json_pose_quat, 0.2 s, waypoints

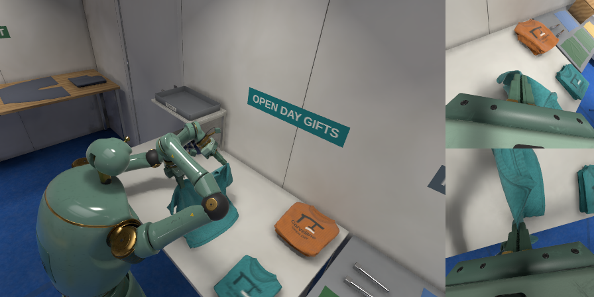R 410 -118 257, 17 -8 -98, 0 -100 8, 3. L 655 -105 257, 41 -61 -67, -74 -66 14, 2. Base. Camera -6 -816 997, 56 61 -56, 76 -65 5
{"right": {"position": [0.410, -0.118, 0.257], "rotation": [0.041, 0.995, 0.002, 0.086], "gripper": 0.003}, "left": {"position": [0.655, -0.105, 0.257], "rotation": [0.224, 0.845, -0.350, 0.337], "gripper": 0.002}, "base": [0.000, 0.000, 0.000]}

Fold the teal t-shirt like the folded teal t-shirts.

{"right": {"position": [0.410, -0.103, 0.245], "rotation": [0.051, 0.995, 0.004, 0.085], "gripper": 0.000}, "left": {"position": [0.655, -0.090, 0.245], "rotation": [0.235, 0.844, -0.344, 0.336], "gripper": 0.004}}
